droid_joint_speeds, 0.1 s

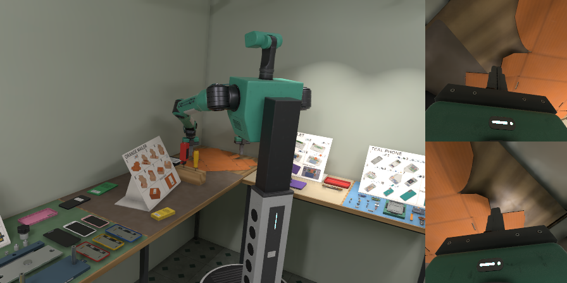R joints 79 26 -119 60 98 -56 41, 696 -261 46, -1 -1 -100, -12 -99 1, 0. L joints 73 10 -110 42 97 -58 25, 744 118 44, 3 -7 -100, -13 -99 6, 0. Torso joints 841. Base. Camera -1491 966 801, 88 -40 -26, -39 -92 7

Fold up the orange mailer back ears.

[-0.17, -0.09, 0.07, -0.20, 0.01, 0.10, -0.10, 1.00, -0.40, 0.13, 0.64, -0.23, 0.49, 0.30, -0.93, 0.95, 0.002, 0.000, 0.000, 0.00]
